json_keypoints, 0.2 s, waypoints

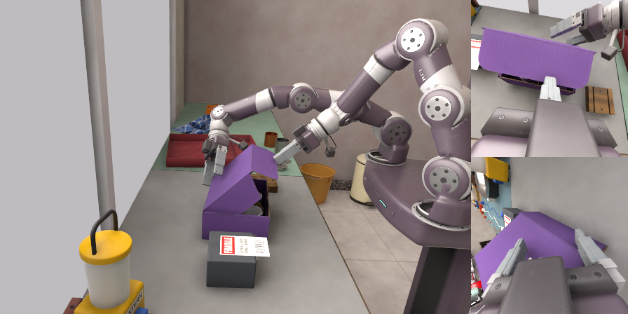R 637 -55 113, 5 73 -68, 38 -64 -66, 94. L 438 -34 196, 74 7 -67, 4 -100 -5, 0. Base. Camera 556 949 566, 1 -93 -36, -100 -4 6
{"right": {"points": [630.9, -143.0, 194.2, 615.7, -18.5, 150.6, 658.8, -91.9, 74.8]}, "left": {"points": [348.6, -41.9, 276.2, 438.2, -44.1, 195.8, 437.4, -24.1, 196.9]}, "base": [0.0, 0.0, 0.000]}

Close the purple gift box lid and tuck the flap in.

{"right": {"points": [629.1, -143.8, 193.7, 612.0, -19.6, 150.0, 658.4, -91.7, 75.1]}, "left": {"points": [353.4, -42.4, 254.0, 442.9, -44.3, 173.5, 442.1, -24.3, 174.6]}}
